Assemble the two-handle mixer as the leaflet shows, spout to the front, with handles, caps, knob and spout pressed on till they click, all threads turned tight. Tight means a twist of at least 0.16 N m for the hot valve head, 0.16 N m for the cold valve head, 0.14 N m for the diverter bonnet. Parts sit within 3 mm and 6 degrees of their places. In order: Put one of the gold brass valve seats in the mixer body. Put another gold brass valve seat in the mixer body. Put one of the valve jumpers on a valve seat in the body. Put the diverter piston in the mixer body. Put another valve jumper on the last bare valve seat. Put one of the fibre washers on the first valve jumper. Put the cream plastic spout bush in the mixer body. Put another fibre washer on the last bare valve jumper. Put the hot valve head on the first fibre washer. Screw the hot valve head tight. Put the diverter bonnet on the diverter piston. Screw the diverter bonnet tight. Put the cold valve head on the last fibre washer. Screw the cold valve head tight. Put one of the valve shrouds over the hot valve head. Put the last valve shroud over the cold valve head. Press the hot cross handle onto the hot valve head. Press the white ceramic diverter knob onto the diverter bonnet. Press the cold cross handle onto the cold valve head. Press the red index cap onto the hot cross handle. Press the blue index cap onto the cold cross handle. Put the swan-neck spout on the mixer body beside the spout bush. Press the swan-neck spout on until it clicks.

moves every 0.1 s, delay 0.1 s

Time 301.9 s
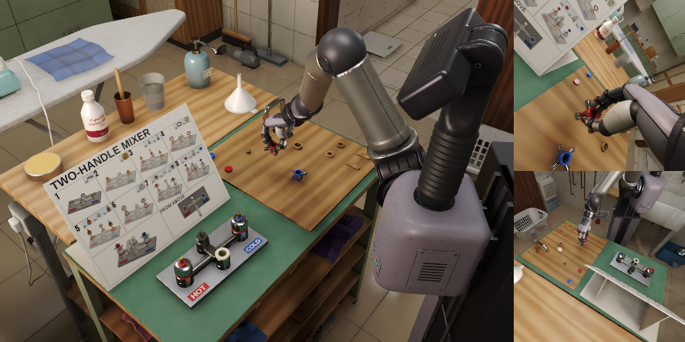C542 R514712515500600500422500562017t513524604i521553605m505553606r492536547e544610457

R464493437499486500500
R463493437499486500500e503497463
R463494438500485500500e503498465
R463495437500485500500
R463496437500485500500
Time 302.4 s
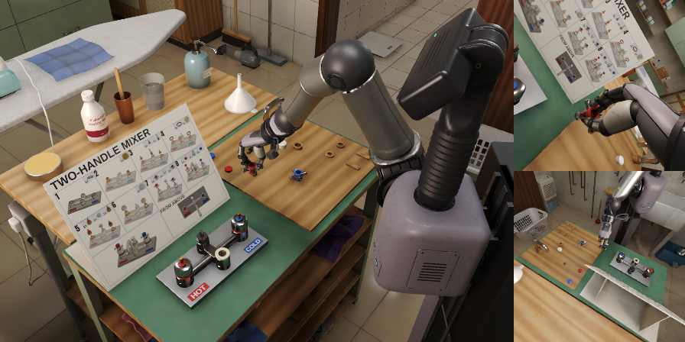C542 R501710493500600500412500548017t513524604i521553605m505553606r492536547e545608441

R463497437500486500500
R463497437500486500500i498490497r499501500
R463498437500486500500
R463499437499486501500e497503492
R463499437499486501500e494504498
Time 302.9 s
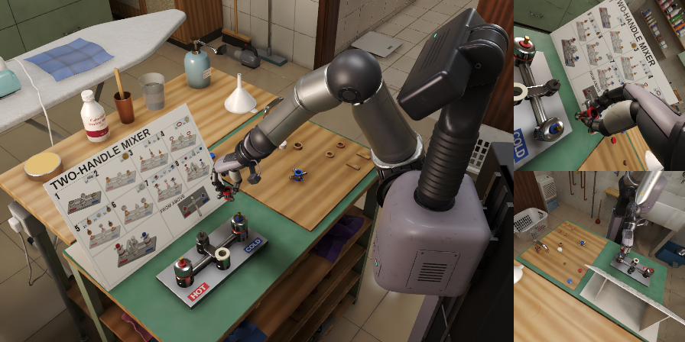C542 R484708466501600501404501528017t513524604i520553605m505553606r491536547e546608433

R463501437499485501500e490505505
R462501437500486500500e486506516
R463503438500486500500e481510524
R464504441500486501500e476514527
R470507450499487501500e476516520
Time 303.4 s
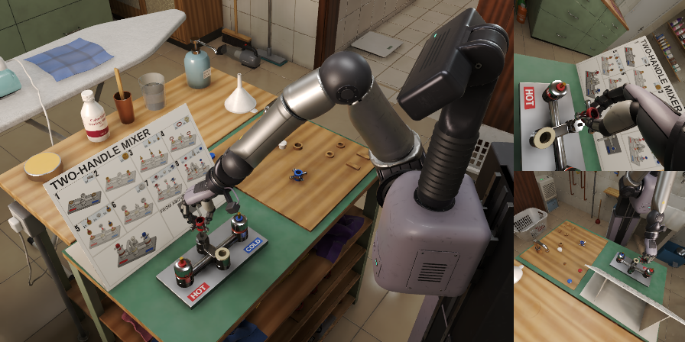C542 R471709444501600501401501510017t513524604i520553605m505553606r491536547e542610436

R477508461499490501500e479516511
R486506475e486512504
R493503487500496500500e493507500
Re497503499
Re499501499
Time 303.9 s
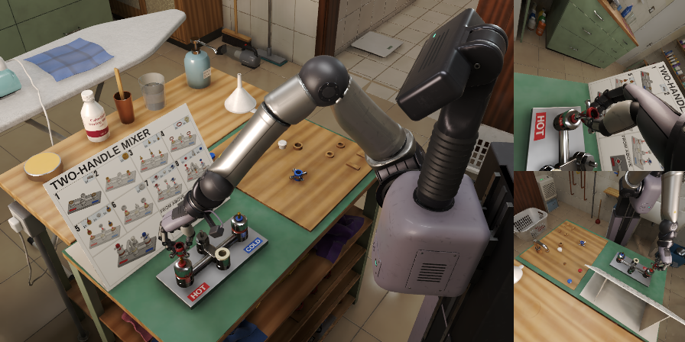C542 R460712427501600500400501496017t513524604i520553605m505553606r491536547e534616442

Re500500500
hold
Re500500501
Re499500507
Re498502516
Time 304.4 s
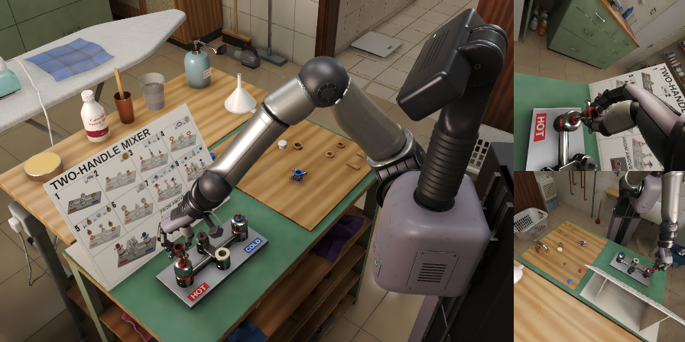C542 R460712427501600500400501495017t513524604i520553605m505553606r491536547e534616442

Re496504525
R501500499e496506529
R500502499i498489496e496506522
R500504499500500501500e496504510
R500505499e496503500
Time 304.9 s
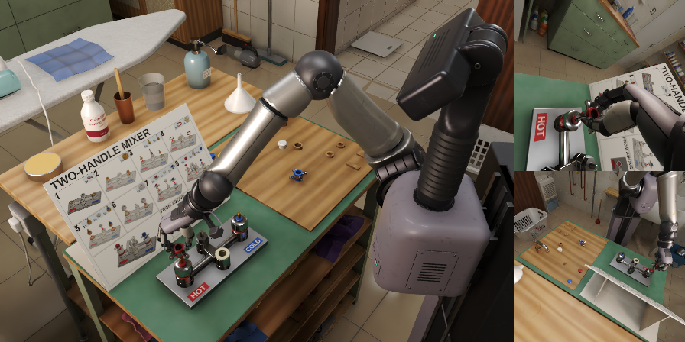C542 R460713427501600500400501495017t513524604i520553605m505553606r491536547e533617450

R501506499e497502495
R501506499
hold
R501503499
hold
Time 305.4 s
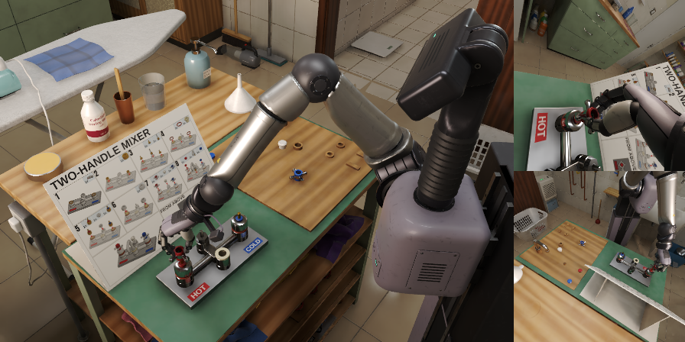C542 R460715427500600500400500495017t513523604i520553605m505553606r491536547e532618449

R501502499
hold
R501502499
hold
R501503499
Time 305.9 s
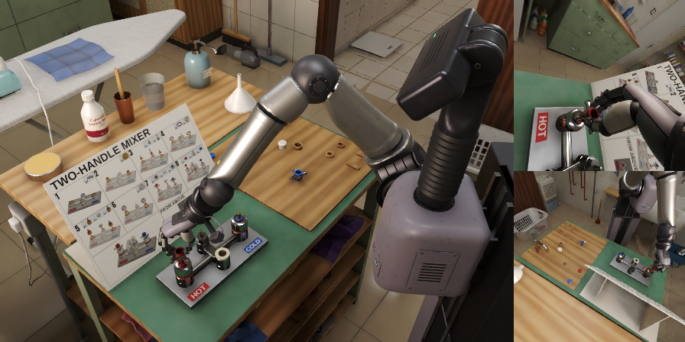C542 R460716427500600500400500495017t513523604i520553605m505553606r491536547e531619449

R501505500
R501506500
R500507500
R500506499
R500504499
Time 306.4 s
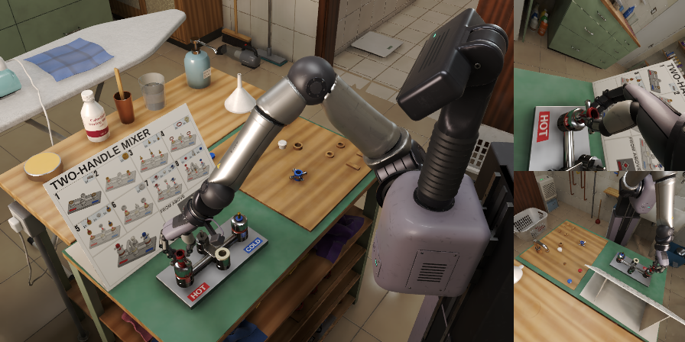C542 R460719427500600500400500495017t513523604i520552605m505553606r491536547e530620450

hold
hold
hold
R500500499
R500504499t502526490i497487495m500488495
R500508499t502527489i497486494m500487494
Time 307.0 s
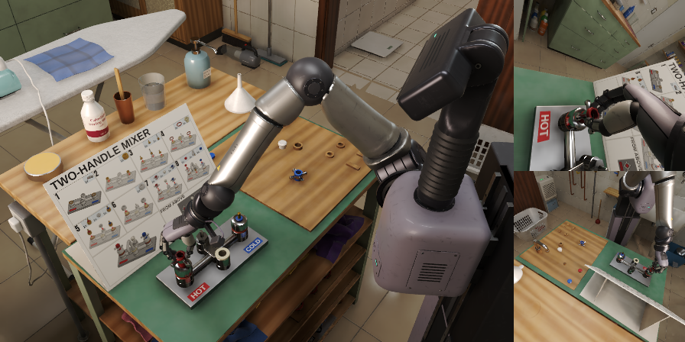C542 R460720427500600500400500495017t513523604i520552605m505553606r491536547e529621450

R500510499
R500512500
R500512500
R501512500500500499500i499487496m499489496
Rt503529488i499488496m499487494
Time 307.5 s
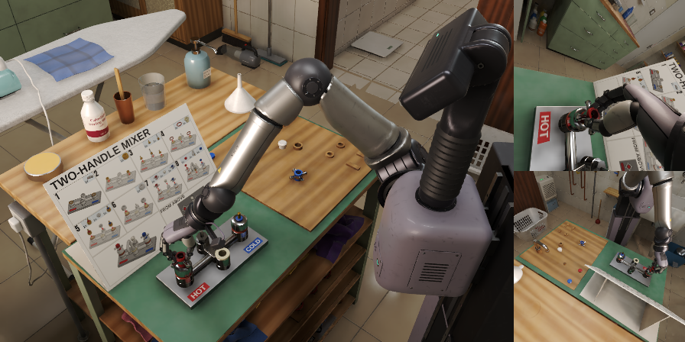C542 R460721426499600500400499495017t513522605i519551604m505552605r491536547e528623453

hold
R501509500
R501505500
R500503500e501497491
R500500500
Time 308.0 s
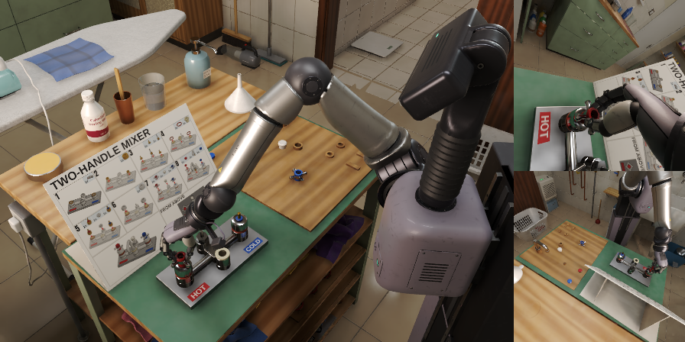C542 R460721426498600500400498495017t513522604i519551604m505552605r491536547e528623453

hold
R500500499
hold
hold
hold
R500500499
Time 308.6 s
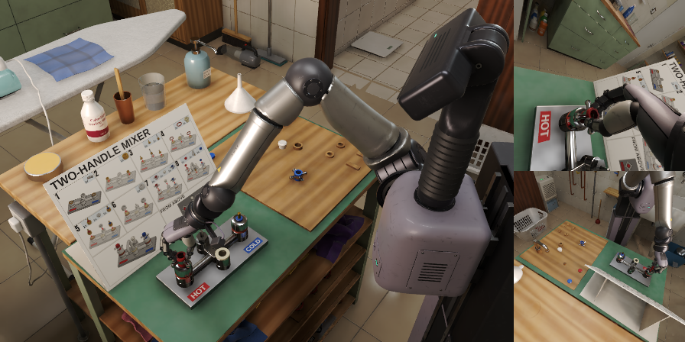C542 R460720427500600500400500495017t513523604i519552605m505552605r491536547e529622451

R500499499
hold
Rt502522493i499490497m500490496
Rt500508498i500497499m500497499
R500500499t500499500i500501500m500501500
Rt500498500i499502500m500502500
Rt500497500i499504500m500503500
Rt500497500i500505500m500504500
Ri500503500
Ri500502500m500503500r500499501
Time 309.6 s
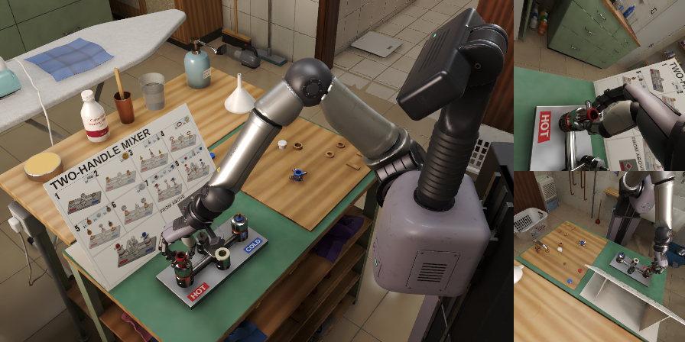C542 R460720427500600500400500495026t513518605i519556605m505556605r491536547e529622451

Rt500501500i500501500m500502500r500499504
Ri500502500
Rm500501500r501499505
Rr501499504
Rt499501500r500499504
Rr500499503
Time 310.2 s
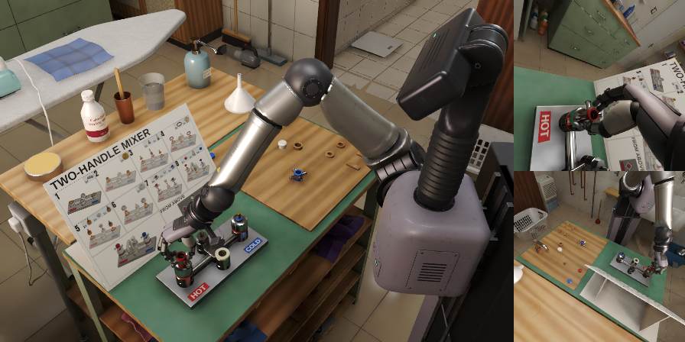C542 R460720427500600500400500495028t513519605i519559605m505559605r492535553e529622451

hold
R501498501
R503491507
R505484516t500497500i501504500m500504500
R511484533
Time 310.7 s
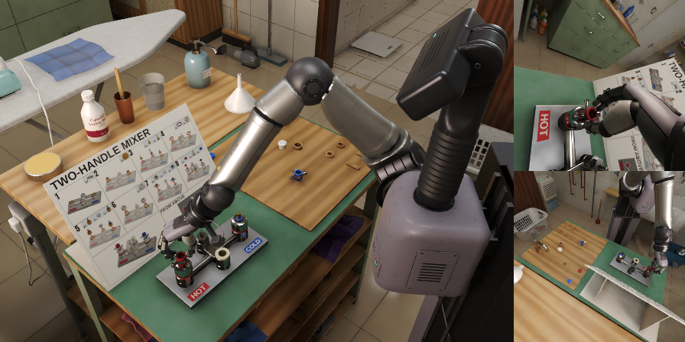C542 R460720427500600500400500495027t512519605i519559605m505559605r492534555e529621451

R516488549
R521494561
R523497567
R525499567
R526499567
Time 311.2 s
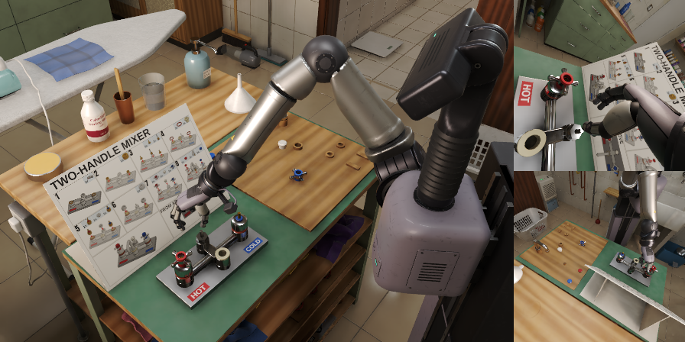C542 R467715449500600500400500495034t512516605i520563605m505563605r492534555e537617464

R527500566500501499500
R528501566
R529501566
R530502565
R531502565e526501521
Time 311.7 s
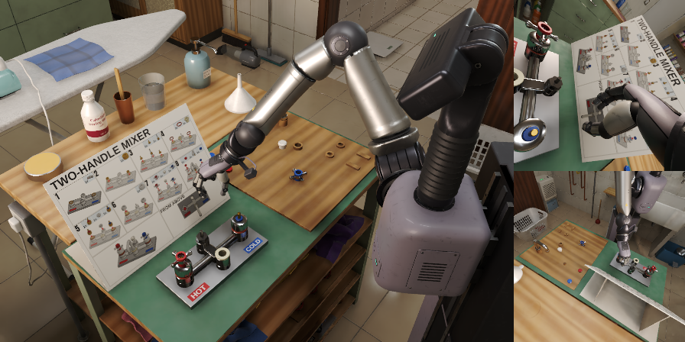C542 R477716475500600500400500496034t512516605i520563605m505563605r492534555e549617479

R531502565e524503520
R532503565e522504518
R533503565e519505516
R534504564e516506515
R535505563e509507512
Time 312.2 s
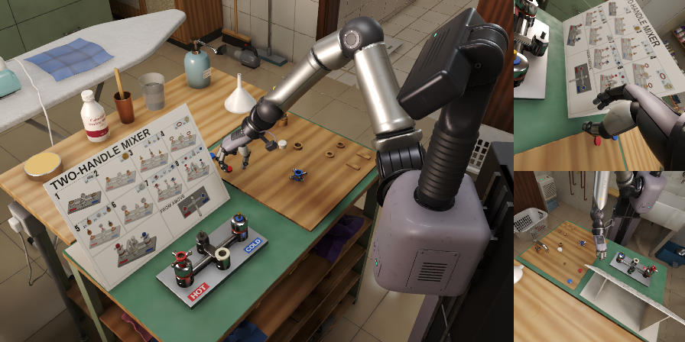C542 R488717499500600499400500496034t512516605i520563605m505563605r492534555e559618487

R536506562e500507508
R536506562e493509506
R537506562501501500500e489512507
R537507562e490517512
R538508561
